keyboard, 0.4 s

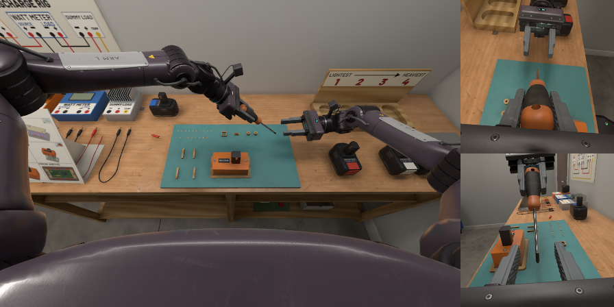R 209 491 421, -99 11 0, 0 0 100, 46. L 68 425 419, 74 68 0, 1 0 -100, 33. Base. Head 0 58. Camera 1529, 0 85 53, 100 0 0

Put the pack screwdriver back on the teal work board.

L> d14 f40 w3 l8 x9
